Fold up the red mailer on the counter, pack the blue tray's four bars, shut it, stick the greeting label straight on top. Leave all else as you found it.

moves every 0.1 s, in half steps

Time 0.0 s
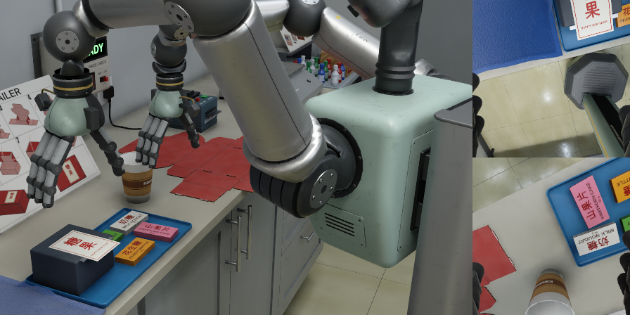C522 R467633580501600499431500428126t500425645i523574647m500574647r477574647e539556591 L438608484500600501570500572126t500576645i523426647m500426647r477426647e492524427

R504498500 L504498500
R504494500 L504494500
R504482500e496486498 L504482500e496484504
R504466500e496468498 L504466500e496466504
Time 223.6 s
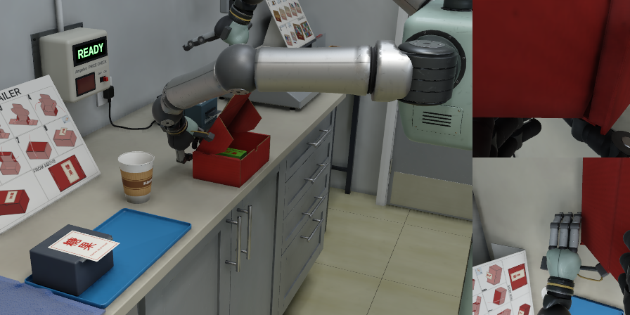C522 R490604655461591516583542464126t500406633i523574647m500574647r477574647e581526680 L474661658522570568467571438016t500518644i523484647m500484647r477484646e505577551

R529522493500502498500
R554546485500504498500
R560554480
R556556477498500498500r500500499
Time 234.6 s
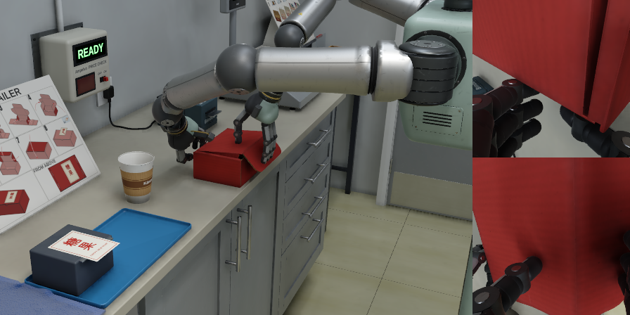C522 R512652648463591517583541462074t500482649i523574647m500574647r477574647e574549688 L474661657522570568466571438016t500518644i523484646m500484647r477484646e505577551

Rt500503499
Rt500503498
Rt500489500
Rt500486500
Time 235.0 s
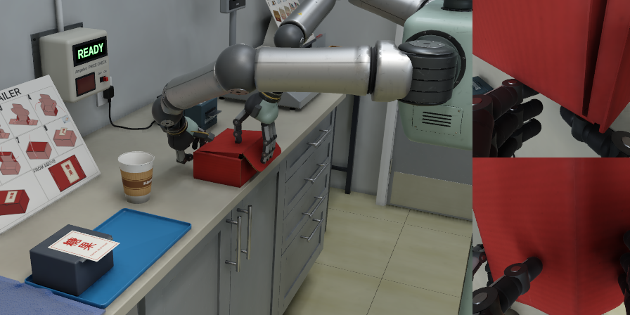C522 R511653648463591517583540462077t500479648i523574647m500574647r477574647e574549688 L474662658522570568466571438016t500518644i523484646m500484647r477484646e505578551

Rt500479502
Rt500479501
Rt500479500
Rt500479498
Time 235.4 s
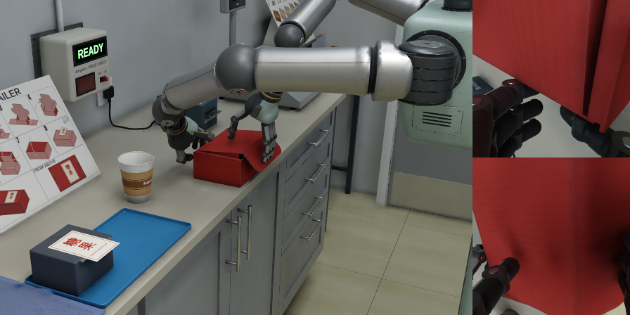C522 R511653648463592517583540462097t500459650i523574647m500574647r477574647e574549688 L474662658522570568466571438016t500518644i523484646m500484647r477484646e505577551

Rt500479497
Rt500479495
Rt500480494
Rt500483494
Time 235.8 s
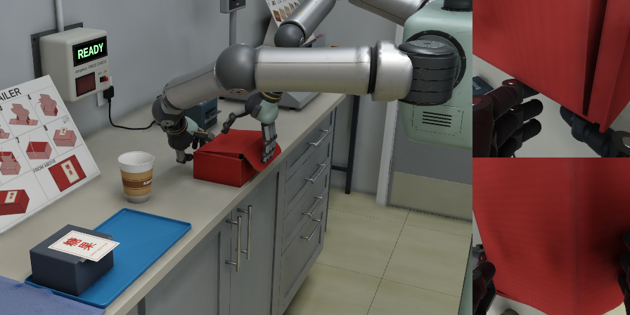C522 R511653648463592517583540462123t500433644i523574647m500574647r477574647e574549688 L474662658522570568466571438016t500518644i523484646m500484647r477484646e505577551

Rt500488496
Rt500492497
Rt500494498
Rt500502504
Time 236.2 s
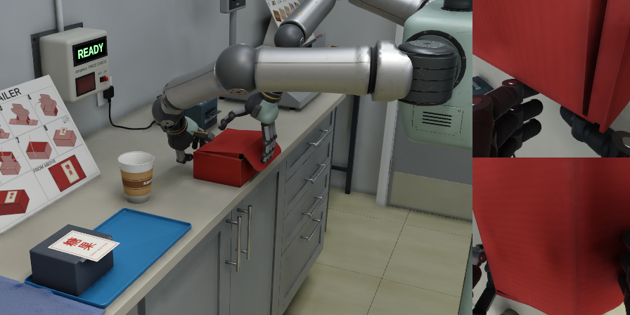C522 R511653648463592517583540462126t500423641i523574647m500574647r477574647e574549688 L474662658522570568466571438016t500518644i523484646m500484647r477484646e505577551

Rt500498501
Rt500491497
Rt500487493
Rt500487493
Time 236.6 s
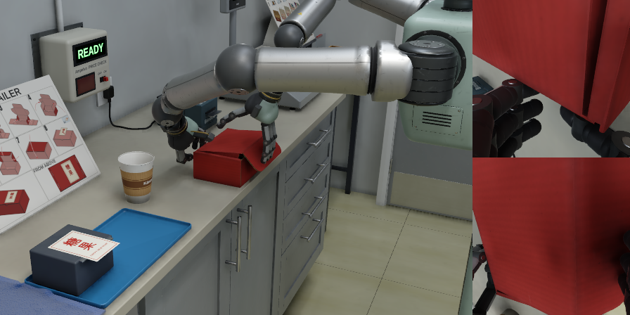C522 R511653648463592517583540462126t500415639i523574647m500574647r477574647e574549688 L474662658522570568466571438016t500518644i523484646m500484647r477484646e505577551

Rt500490494
Rt500493495
Rt500495497
Rt500497498
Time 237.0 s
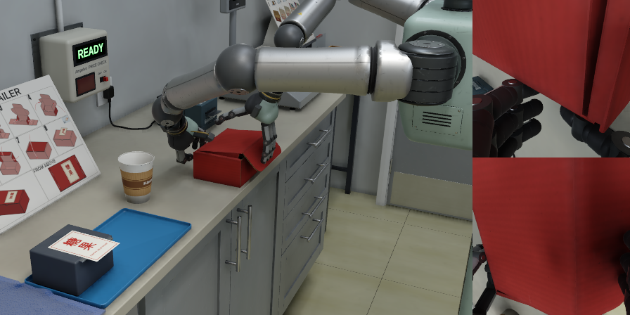C522 R511653648463592517583540462126t500406633i523574647m500574647r477574647e574549688 L474662658522570568466571438016t500518644i523484646m500484647r477484646e505577551

hold
hold
R508512497500500498500
R515526493498500496500
R517532494497500494500
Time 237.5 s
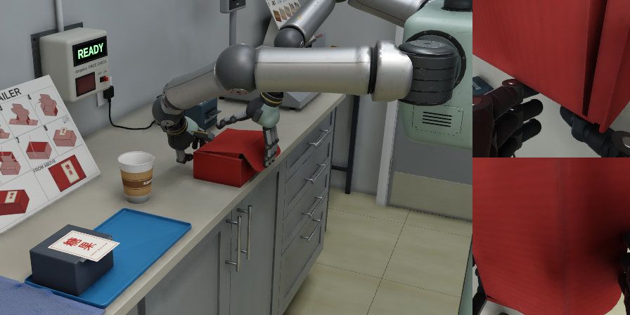C522 R513656647465593516584538461126t500406633i523574647m500574647r477574647e574551688 L474662658522570568466571438016t500518644i523484646m500484647r477484646e505577551

R515532493497500494500
R513532493
R511528495
R496510504e495504493
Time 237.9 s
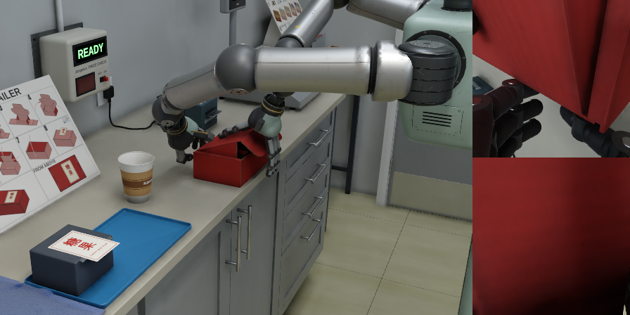C522 R515662646467593515585536461126t500404632i523574647m500574647r477574647e572555688 L474662658522570568466571438016t500518644i523484646m500484647r477484646e505577551

R483494508500500498500t500503502e498496496
R477482512498500496500t500505504e500494498
R479474512t500503502
R481470510498500498500t500501500i500499500
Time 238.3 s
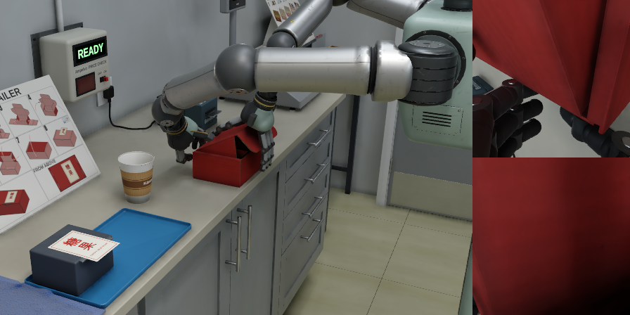C522 R511659648469594514585534461126t500407634i523574647m500574647r477574647e572553687 L474662658522570568466571438016t500518644i523484646m500484647r477484646e505577551

R485470507t500499499m500501500
R489468505i500499500
R491466505t500498499
R494466503m500498500
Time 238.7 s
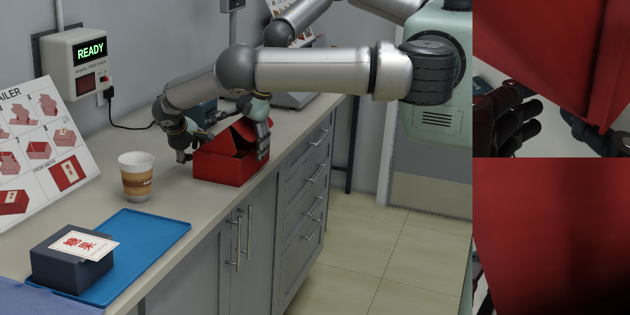C522 R507653650469594514586534461126t500406633i523573647m500576646r477574646e574549688 L474662658522570568466571438016t500518644i523484646m500484647r477484646e505577551

R494466503502502502500i500501500m500498500r500500501
R492468503503500508500
R489470505505500513500m500499500r500499501
R487478507507500515500m500501500r500496501 Li500499500
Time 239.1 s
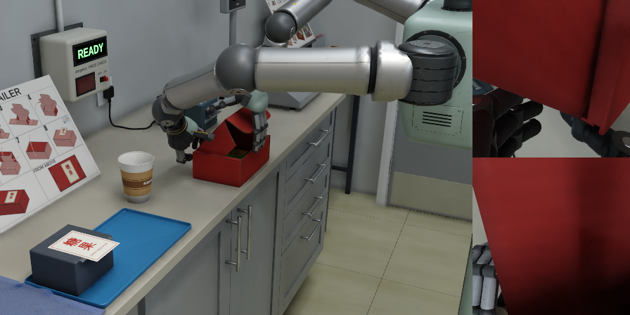C522 R505645651463592517583540462126t500405633i523574647m500573646r477575647e575546688 L474661658522570568466571438016t500518644i523484646m500484647r477484646e505577551

R485484509508500517500m500501500r500498500
R491492505r500500499
R498498500502500504500r500500499
Ri500499500
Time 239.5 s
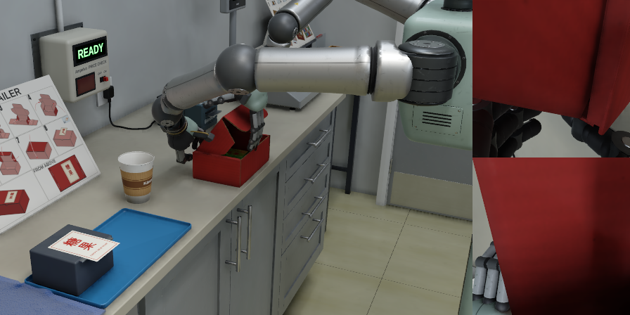C522 R503644652457588519580547463126t500405633i523574646m500575646r477574646e575545688 L474662658522570568466571438016t500518644i523484646m500484647r477484646e505578552

R502500500m500499501
R506498499m500498501
R517498494
R527496488m500497501 Li500500501
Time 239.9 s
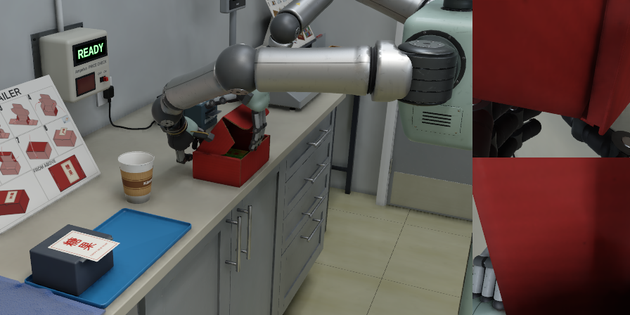C522 R505644651457588519580547463126t500405633i523573647m500573647r477573646e576545688 L474662658522570568466571438016t500518644i523484646m500484647r477484646e505578551

R536492485r500501501e502488496
R531492487i500501500m500501500
hold
R504498498r500499500
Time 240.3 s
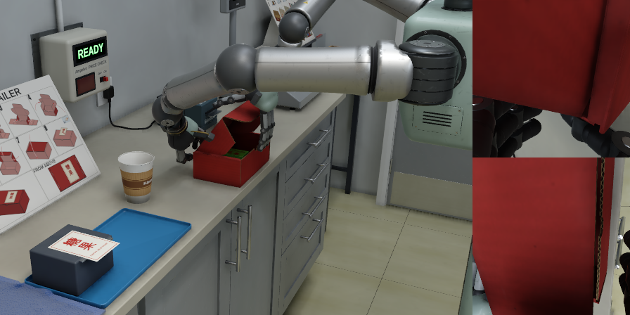C522 R509643649457588520580547463126t500405633i523574646m500574647r477575647e576543688 L474661657522570568466571438016t500518644i523484647m500484647r477484646e505577551

hold
R504498498
R506494497
R517482494 Li500500499
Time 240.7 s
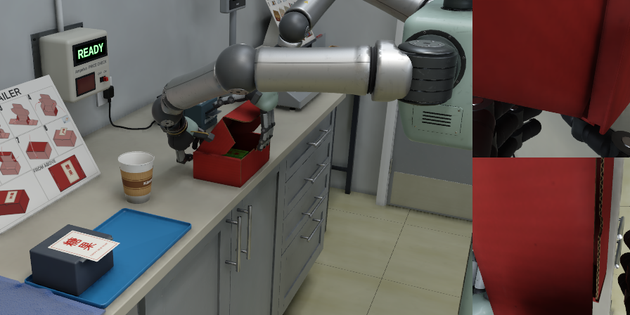C522 R510643649457588520580547463126t500405633i523574646m500574647r477574647e576542688 L474662658522570568466571438016t500518644i523484647m500484647r477484646e505577552

R527470488498502498500
R525452488497502492500
R515434493493500485500 Li500499500
R504432500490500479500
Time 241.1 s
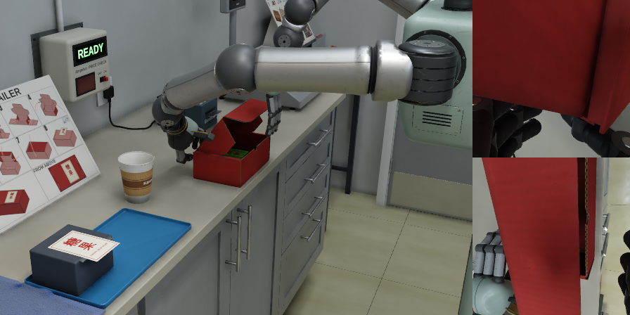C522 R514631647464592516583539461126t500405633i523574646m500574647r477574646e580536688 L474662658522570568466571438016t500518644i523484646m500484647r477484646e505577552

R498442502488500475500
R496458504488500473500
R496478502486500473500e490486477
R496490502487500471500e485484466
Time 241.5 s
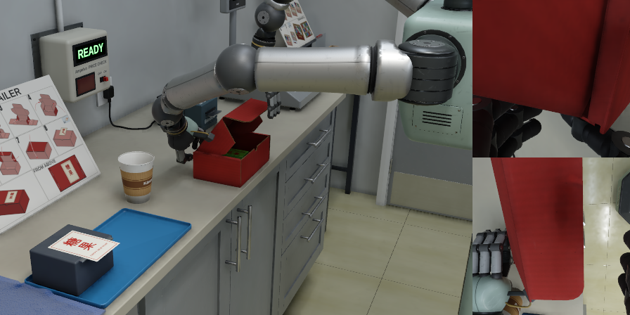C522 R513624648485599507589517458126t500405633i523574647m500574647r477574646e581532687 L474662658522570568466571438016t500518644i523484646m500484647r477484646e505577552

R496494502487500471500e477494464
R498498500490500479500
hold
hold
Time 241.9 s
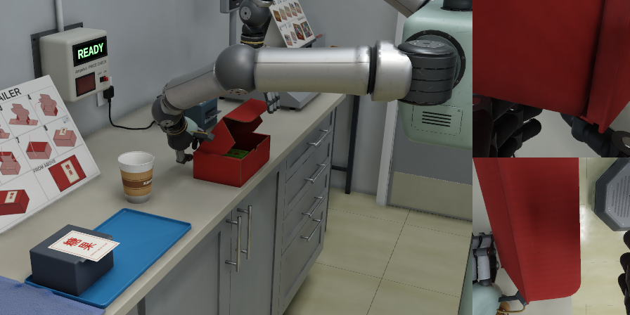C522 R512623647497600501591503458126t500405633i523574647m500574647r477574646e578531682 L474662658522570568466571438016t500518644i523484646m500484647r477484646e505577551

hold
Rt500501501i500498500m500501499r500498500
Rt500506505m500500499r500496501 Li500501500
Rt500515510i500486504m500488504r500486504
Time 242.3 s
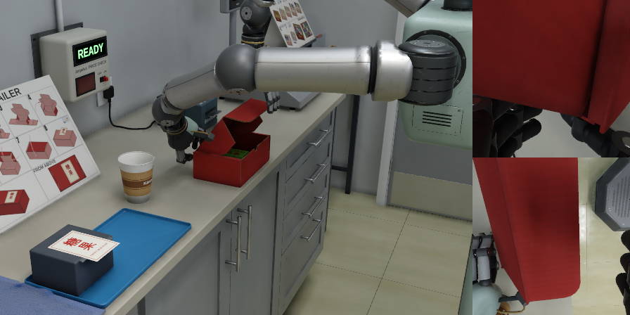C522 R512623648497600501590503458126t500408635i523572647m500573647r477571647e578531682 L474662658522570568466571438016t500518644i523484646m500484647r477484646e505577551

Rt500508505i500486504m500486504r500486504
Rt500510506i500487503m500488503r500487503
R502498500t500511506i500491501m500492501r500492501
Rt500512506i500493501m500494501r500494501
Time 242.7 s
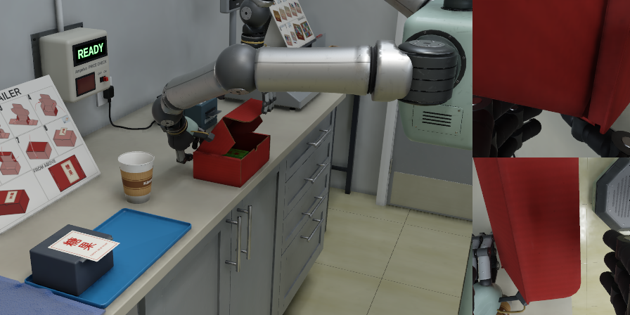C522 R512623648497600501591503458121t500421643i523556650m500559650r477556651e578531682 L474662658522570568466571438016t500518644i523484646m500484647r477484646e505577551

Ri500494500m500494500r500495500
Rt500507503i500495500m500494500r500495500
Rt500506502i500495500m500495500
Rt500506502i500496500m500495500r500496500 Li500500501
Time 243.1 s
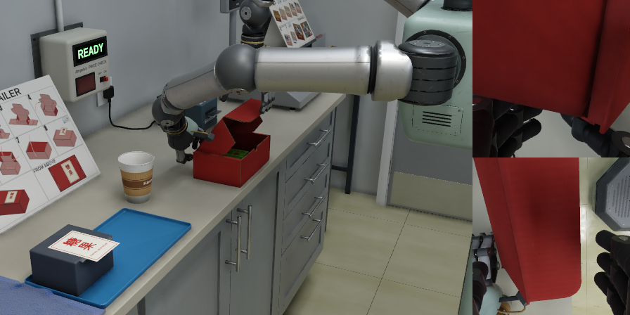C522 R512623648497600501591503458105t500429647i523550651m500552651r477551651e578531682 L474662658522570568466571438016t500518644i523484647m500484647r477484646e505577551

Rt500505501i500496499m500495499r500496499
Rt500500498i500502498m500502498r500502498
Rt500501499i500496499m500496499r500497499
Rt500507501i500495499m500494499r500495499 Li500500499
